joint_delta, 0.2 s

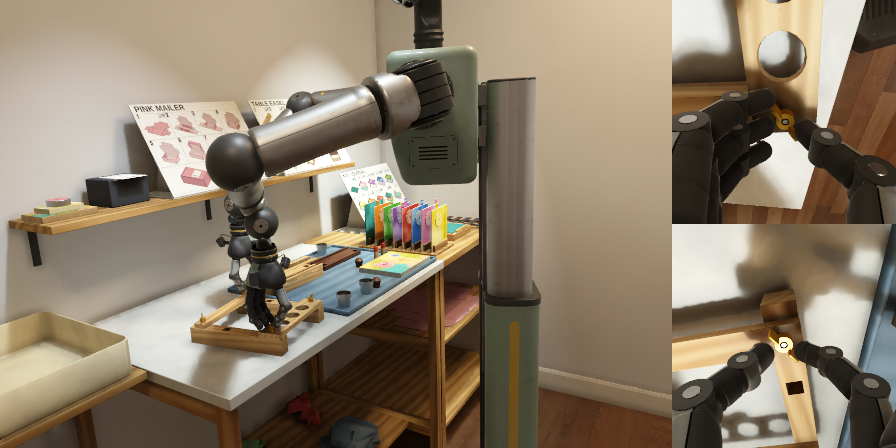R joints 91 15 -128 77 -53 8 -95, 574 -126 84, 0 0 -100, -34 -94 0, 14, tips 0 -17 145, 23 103 129, 0 15 147, -23 103 129. L joints 74 30 -103 105 -73 -18 143, 429 118 81, -1 0 -100, -94 35 1, 15, tips 0 17 145, 23 -16 147, 0 -15 147, -23 -16 147. Torso joints 855. Base. Camera 48 1250 560, 18 -96 -21, -98 -17 -6

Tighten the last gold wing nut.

R473513541487472475612499t500500500i500500500m500500500 L501496487495513500402499t500500500i500500500m500500499r500500500 T502 B500500500
